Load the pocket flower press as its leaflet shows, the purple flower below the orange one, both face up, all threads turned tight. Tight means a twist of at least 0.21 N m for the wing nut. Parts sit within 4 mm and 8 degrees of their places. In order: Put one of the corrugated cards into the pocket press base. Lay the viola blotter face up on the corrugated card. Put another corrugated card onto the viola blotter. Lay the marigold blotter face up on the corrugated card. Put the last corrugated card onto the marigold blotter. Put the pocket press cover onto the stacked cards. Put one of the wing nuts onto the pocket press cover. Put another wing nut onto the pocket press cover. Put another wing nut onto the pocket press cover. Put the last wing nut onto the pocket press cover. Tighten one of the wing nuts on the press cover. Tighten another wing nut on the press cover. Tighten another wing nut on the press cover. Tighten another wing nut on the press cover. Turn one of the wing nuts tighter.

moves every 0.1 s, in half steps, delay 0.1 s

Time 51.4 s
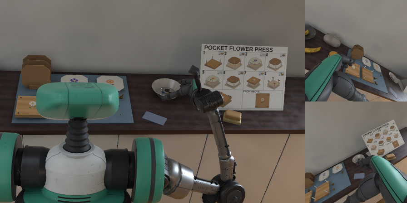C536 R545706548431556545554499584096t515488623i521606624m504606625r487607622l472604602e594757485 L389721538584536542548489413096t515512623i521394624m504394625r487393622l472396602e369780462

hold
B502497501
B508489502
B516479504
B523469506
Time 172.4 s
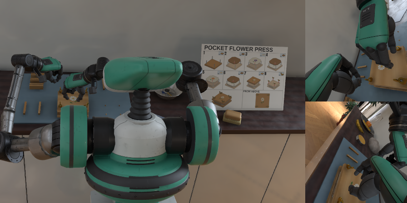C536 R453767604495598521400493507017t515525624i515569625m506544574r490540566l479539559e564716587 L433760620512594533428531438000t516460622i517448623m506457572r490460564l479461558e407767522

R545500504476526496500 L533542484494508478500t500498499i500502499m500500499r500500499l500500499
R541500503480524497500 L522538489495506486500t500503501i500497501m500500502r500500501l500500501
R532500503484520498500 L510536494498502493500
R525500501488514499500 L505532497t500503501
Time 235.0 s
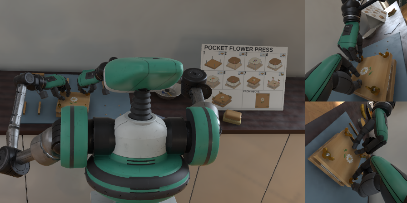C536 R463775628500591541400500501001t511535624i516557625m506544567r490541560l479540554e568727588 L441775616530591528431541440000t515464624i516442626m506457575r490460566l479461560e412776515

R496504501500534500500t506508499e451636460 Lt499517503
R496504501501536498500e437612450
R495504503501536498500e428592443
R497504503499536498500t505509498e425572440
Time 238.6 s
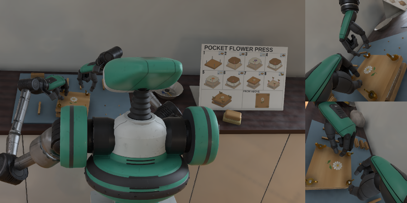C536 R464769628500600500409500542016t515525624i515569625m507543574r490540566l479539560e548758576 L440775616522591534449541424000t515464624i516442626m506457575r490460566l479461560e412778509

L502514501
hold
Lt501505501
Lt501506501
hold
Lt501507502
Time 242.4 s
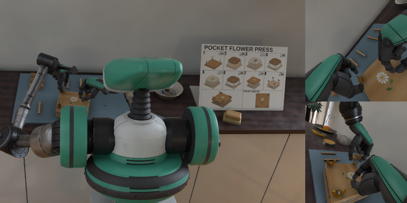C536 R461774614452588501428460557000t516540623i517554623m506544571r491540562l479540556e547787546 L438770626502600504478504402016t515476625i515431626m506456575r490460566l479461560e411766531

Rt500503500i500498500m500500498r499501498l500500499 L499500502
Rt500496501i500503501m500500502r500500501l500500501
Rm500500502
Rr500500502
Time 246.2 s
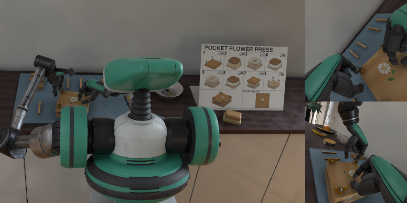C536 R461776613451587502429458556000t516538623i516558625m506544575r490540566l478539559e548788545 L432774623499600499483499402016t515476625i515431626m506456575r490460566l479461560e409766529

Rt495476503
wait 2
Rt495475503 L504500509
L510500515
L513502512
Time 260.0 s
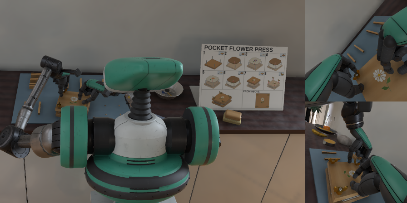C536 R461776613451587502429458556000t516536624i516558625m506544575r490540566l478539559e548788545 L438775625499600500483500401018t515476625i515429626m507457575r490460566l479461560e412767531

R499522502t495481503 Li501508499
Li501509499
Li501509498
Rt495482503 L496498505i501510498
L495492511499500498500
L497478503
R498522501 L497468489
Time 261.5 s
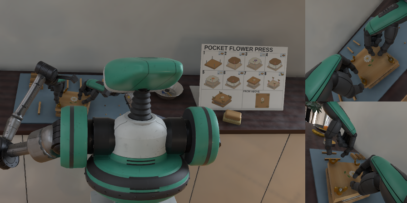C536 R461775613451587502429458556000t515536625i516558625m506544575r490540566l478539559e548788545 L437768602500600500487500401016t515476625i515432625m507456575r490460566l479461560e404766515

hold
L499502502
Rt496483503 L498504499
L490508497
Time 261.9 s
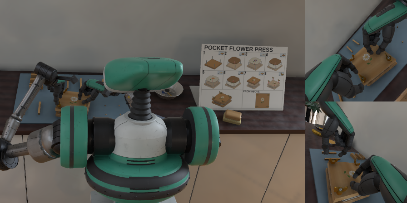C536 R461776613451587502429459556000t515536624i516558625m506544575r490540566l478539559e548788545 L437768601500600500487500401016t515475625i515431625m507456575r490460566l479461560e404766514

L485514494
Rt497483502 L482518491
L482520491
L489522495
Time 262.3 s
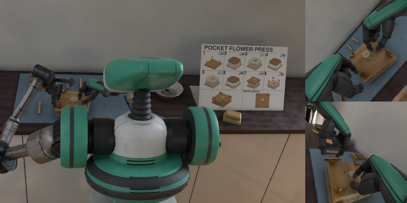C536 R461775613451587502429459556000t515536625i516558625m506544575r490540566l478539559e548788545 L435770599500600499487499401016t515475625i515431625m507456575r490460566l479461560e403767510

L496522499
L498514501
hold
hold
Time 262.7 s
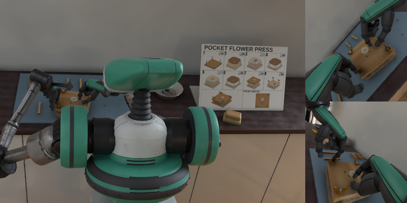C536 R461776613451587502429459556000t515536624i516558625m506544575r490540566l478539559e548788545 L434774598500600500487500401016t515475625i515431625m507456575r490460566l479461560e403768507

L499502502
hold
L504502507
L509502511
L514502508
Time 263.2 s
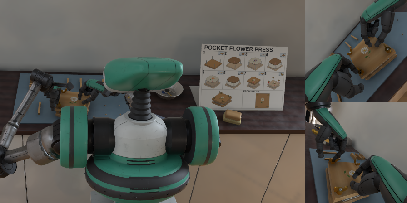C536 R461776613451587502429459556000t515536624i516558625m506544575r490540566l478539559e548788545 L434774599500600499487499401016t515475625i515432625m507456575r490460566l479461560e403768508

L517502505
L521502499
Rt497484503 L520504495
L519504491
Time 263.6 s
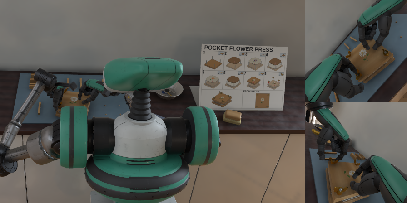C536 R461776613451587502428459556000t515536624i516558625m506544575r490540566l478539559e548788545 L438774599500600500487500401018t515475625i514429625m507456575r490460566l479461560e404768509

L516502486i501503500
L511502482
L505502481i501506500
L500502484
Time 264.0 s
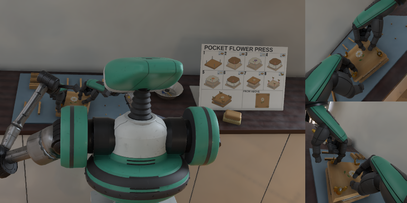C536 R461776613451587502429459556000t516537624i516558625m506544575r490540566l478539559e548788545 L441774596500600500487500401019t515476625i515427626m507457575r490460566l479461560e404769507

L494502484i501508499
L489502487
Rt496484502 L486502490i500506499
L482502497
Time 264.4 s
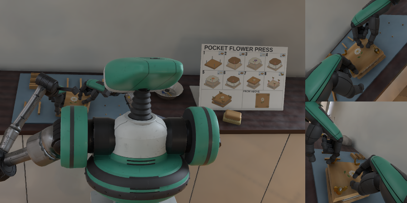C536 R461776613451587502429459556000t515537624i516558625m506544575r490540566l478539559e548788545 L439774592500600500487499401015t515476625i516435625m507457575r490460566l479461560e404769503

Rt496483502 L478502504i499500500
L479504509i499498500
L480504513i499496500
L485502517i500496500
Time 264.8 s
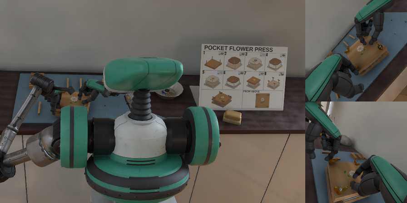C536 R461776613451587502429459556000t515536624i516558625m506544575r490540566l478539559e548788545 L435774593500600499487499401015t515476625i515435625m507456575r490460566l479461560e403768502

Rt496484503 L487502517
L491502518i500498501
L493500519
L497502518
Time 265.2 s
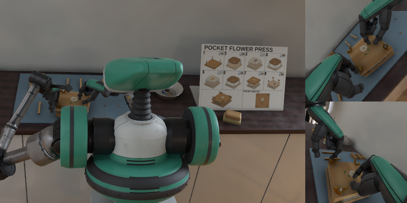C536 R461776613451587502429459556000t515536624i516558625m506544575r490540566l478539559e548788545 L433774597500600499487499401016t515475625i515431626m507456575r490460566l479461560e403768505

L504502516
L509502513
L512502509
L515502506i500498500
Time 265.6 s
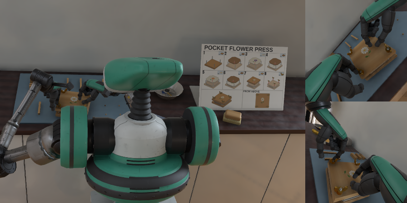C536 R461776613451587502428459556000t515536624i516558625m506544575r490540566l478539559e548788545 L434774599500600499487499401016t515475625i515433626m507457575r490460566l479461560e403768507

Rt497484503 L518502503
L521502499
L522502496
L519502491i501502499
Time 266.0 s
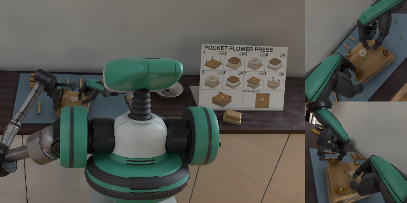C536 R461776613451587502429459556000t515536624i516558625m506544575r490540566l478539559e548788545 L437774599500600500487499401018t515476625i514428626m507457575r490460566l479461560e404768509

Rt497484503 L514502485i501504499
L511502482
L505502483i501506499
L498502483i501507499
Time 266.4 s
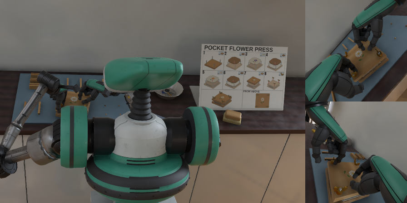C536 R461776613451587502429459556000t516537624i516558625m506544575r490540566l478539559e548788545 L441774596500600500487500401019t515476625i515427626m507457575r490460566l479461560e404768508

L494502484
L489502487i500507499
Rt496484502 L486502490
L482502497
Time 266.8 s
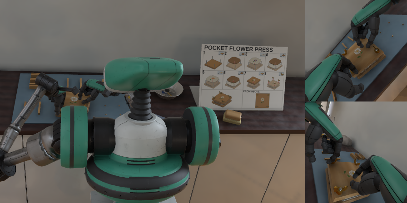C536 R461776613451587502429459556000t516537624i516558625m506544575r490540566l478539559e548788545 L439775593500600499487499401015t515476625i516434625m507457575r490460566l479461560e403768504

L481502503
Rt496483503 L479502509500498500500i499499500
L480502513i499498501
L481502516i499496501
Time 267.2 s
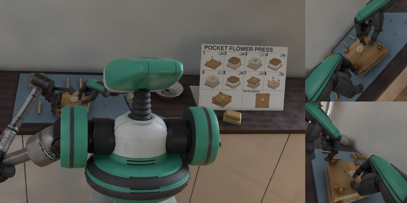C536 R461776613451587502429459556000t515537624i516558625m506544575r490540566l478539559e548788545 L436774593500600500487500401014t515476625i516436624m507457575r490460566l479461560e403768502

L485504519i499495501
L488504520i499495501
L492504521i499494501
L497504520i499493501
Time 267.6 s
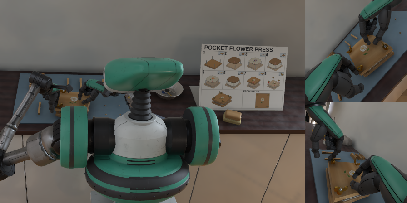C536 R461776613451587502429458556000t515537624i516558625m506544575r490540566l478539559e548788545 L433774596500600500487500401014t515476625i516436625m507457575r490460566l479461560e403768504

L502504517i498492501
L503504511i498492501
L502504507
hold
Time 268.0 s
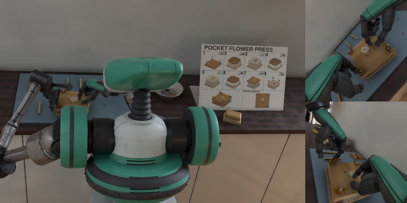C536 R461776613451587502429459556000t515537624i516558625m506544575r490540566l478539559e548788545 L433775598500600500488500401017t515476625i514430626m507456575r490460566l479461560e403767506

Li500497500
Li500498500
Rt497483502 L505502505
L511502507i501500500
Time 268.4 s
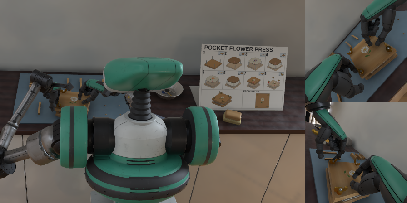C536 R461776613451587502429459556000t515537624i516558625m506544575r490540566l478539559e548788545 L433775599500600500488500401018t515476625i514428626m507456575r490460566l479461560e403767506

L515502506
Rt497483503 L518502503i501501500
L519500499
L518502497i501502500
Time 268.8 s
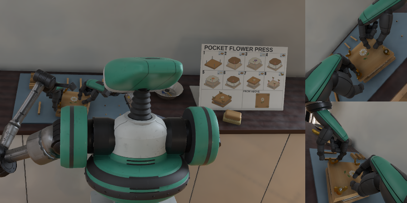C536 R461776613451587502429459556000t515536624i516558625m506544575r490540566l478539559e548788545 L437775599500600500488500401018t515476625i515428626m507456575r490460566l479461560e404768509

L517502492
L514502487i501504499
L511502484i501505499
L507502483i501506499
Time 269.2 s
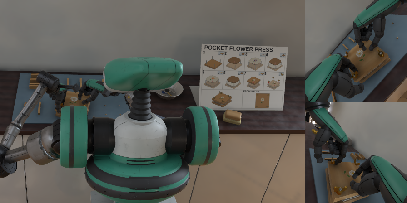C536 R461776613451587502429459556000t516536624i516558625m506544575r490540566l478539559e548788545 L440775597500600500488500401019t515476625i515427626m507456575r490460566l479461560e404768508

L500502484i501506499
L496502484i500507499
Rt496484503 L491500487i500507499
L486502490
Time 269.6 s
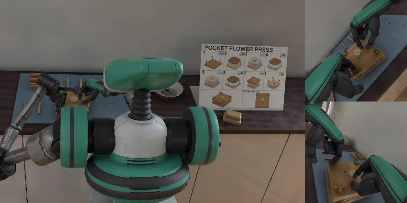C536 R461776613451587502429459556000t516537624i516558625m506544575r490540566l478539559e548788545 L440775594500600500487500401017t515476625i516431625m507457575r490460566l479461560e403768505

L483502495
Rt496483503 L482502499i499501500
L480502505i499500500
Rt496483503 L479502509i499499500
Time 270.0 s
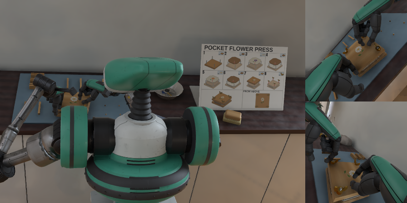C536 R461776613451587502429458556000t515537624i516558625m506544575r490540566l478539559e548788545 L437775592500600500487500401014t515476625i516435625m507457575r490460566l479461560e403768502

L480502513i499498500
L483502516i499497501
L486502519i499496501
Rt496483503 L488504520i499495501
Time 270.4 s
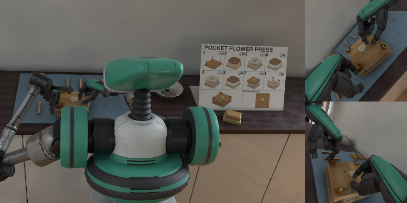C536 R461776613451587502429458556000t515537624i516558625m506544575r490540566l478539559e548788545 L434775595500600500487500401014t515476625i516436625m507457575r490460566l479461560e403767503

L493504519i498494501
L499504518i498493501
L505504518i498493501
L508504515i499493500
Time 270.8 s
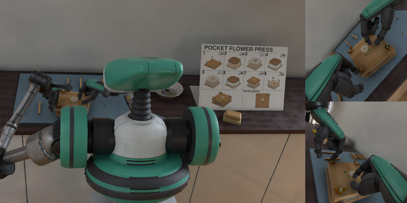C536 R461776613451587502429458556000t515537624i516558625m506544575r490540566l478539559e548788545 L433775598500600500487500401016t515476625i515433626m507456575r490460566l479461560e403767506

L511504511i499494500
L515502506
L518502503
L519500499i500499500
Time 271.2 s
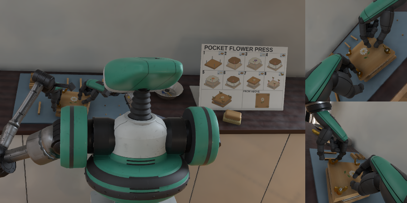C536 R461776613451587502429459556000t515537624i516558625m506544575r490540566l478539559e548788545 L436775599500600500488500401018t515476625i514428625m507456575r490460566l479461560e403767508

L518500497
L517502492i501502500
L516502488i501503500
L511502484i501505500
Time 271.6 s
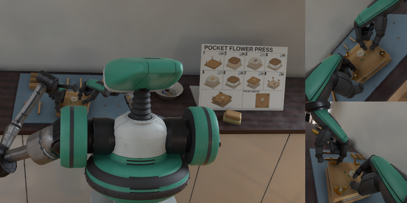C536 R461776613451587502429459556000t515537624i516558625m506544575r490540566l478539559e548788545 L440775598500600500488500401020t515476625i514425626m507456575r490460566l479461560e404768508

L504502485i501506500
Rt496483503 L500502484i502508499
L496502484i502509499
L491502487i501509499
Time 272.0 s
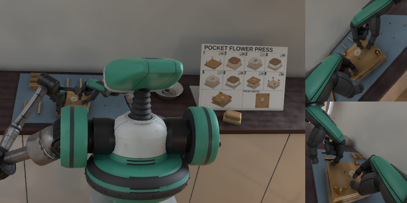C536 R461776613451587502429459556000t515537624i516558625m506544575r490540566l478539559e548788545 L441775594500600500487500401018t515476625i515427626m507457575r490460566l479461560e403768506

L486502490i500507499
L483502495
Rt496482502 L481502501
L479502507i499499500
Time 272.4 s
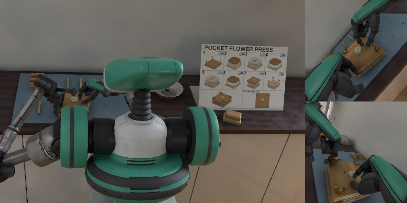C536 R461775613451587502429458556000t515537624i516558625m506544575r490540566l478539559e548788545 L438775592500600500487500401014t515476625i516436625m507457575r490460566l479461560e403768502

L478502511i499498500
L480502513i498496500
L483502516i498495501
L486502519i498494501
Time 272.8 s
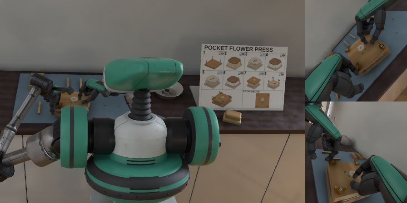C536 R461776613451587502429458556000t515537624i516558625m506544575r490540566l478539559e548788545 L434775594500600500487500401014t515475625i516436624m507457575r490460566l479461560e402767502

L490502514i498494501
L494504509i499493501
L496504505i499493501
Li499493501
